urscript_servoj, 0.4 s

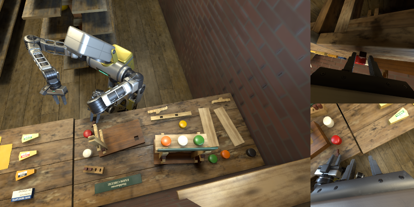R joints 123 52 -105 126 -86 69 47, 412 -138 193, 39 20 -90, 46 -89 1, 38. L joints 106 -9 -131 124 52 -94 -23, 378 41 21, 78 21 -59, -25 97 0, 36. Torso joints 347. Base. Camera 489 594 1119, -39 -19 -90, -51 86 4
servoj([2.1479, 0.9106, -1.8339, 2.2032, -1.5052, 1.2128, 0.8222]) # right
rq_move(167) # right
servoj([1.8582, -0.1590, -2.2931, 2.1653, 0.9044, -1.6327, -0.4035]) # left
rq_move(171) # left
set_torso([0.347])
set_base([0.000, 0.000, 0.0000])

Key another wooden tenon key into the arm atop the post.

servoj([1.8523, -0.1517, -2.3099, 2.1527, 0.8861, -1.6152, -0.4098]) # left
set_base([0.000, 0.000, -0.0001])
